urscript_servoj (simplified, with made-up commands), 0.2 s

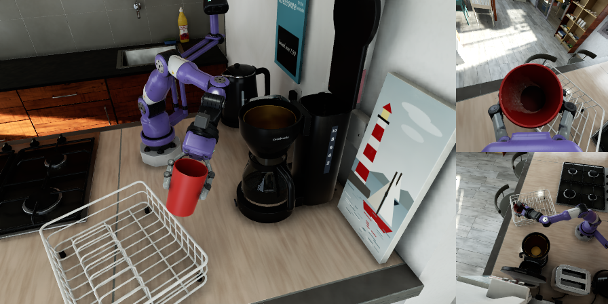R joints 16 34 68 56 23 -9, 392 -322 264, 20 -85 -48, -88 -37 30, 63. Camera 712 -659 688, -43 68 -59, 86 51 -4
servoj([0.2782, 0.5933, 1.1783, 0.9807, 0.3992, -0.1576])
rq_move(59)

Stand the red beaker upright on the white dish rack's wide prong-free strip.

servoj([0.3649, 0.6033, 1.2245, 0.9151, 0.4340, 0.0060])
rq_move(74)
